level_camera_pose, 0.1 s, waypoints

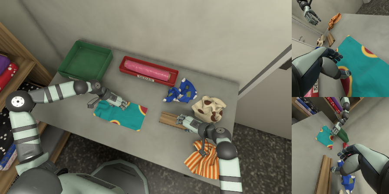R 167 808 210, -20 97 16, -74 -26 62, 39, tips 12 14 105, 18 66 105, 3 66 106, -11 65 102. L -163 900 344, 2 100 1, -96 1 28, 45, tips 13 -11 105, 18 -69 106, 3 -69 105, -11 -70 102. Base. Camera 957, -1 91 41, 100 1 0
R542702302480597516426474562039t500500500i500500500m500500500r500500500 L459725336502600501404501528045t500500500i500500500m500500500r500500500 B500500500

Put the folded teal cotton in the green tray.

R542702303480597516426474562040t500501500m500499500 L461726336502600501405502532044t500498500i500501500
